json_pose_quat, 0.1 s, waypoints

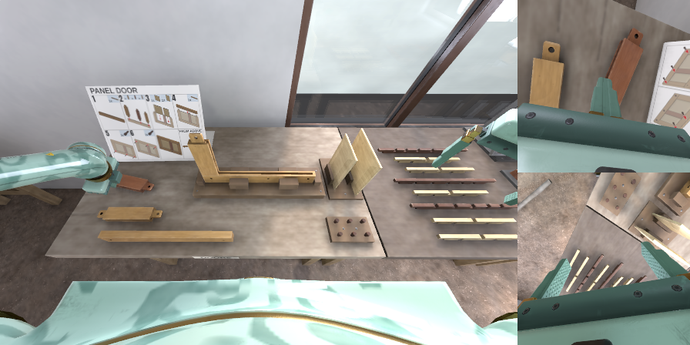R 307 -420 328, 0 0 -100, 71 71 0, 110. L 441 521 82, 20 40 -90, 98 -4 21, 0. Base. Head 0 55. Camera 122 0 612, 57 0 -82, 0 -100 0
{"right": {"position": [0.307, -0.420, 0.328], "rotation": [0.003, 0.383, 0.924, -0.001], "gripper": 0.110}, "left": {"position": [0.441, 0.521, 0.082], "rotation": [0.069, -0.686, -0.691, -0.218], "gripper": 0.000}, "base": [0.000, 0.000, 0.000], "head": [0.001, 0.961]}

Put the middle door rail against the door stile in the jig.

{"left": {"position": [0.456, 0.536, 0.090], "rotation": [0.069, -0.687, -0.689, -0.219], "gripper": 0.040}, "head": [0.005, 0.958]}
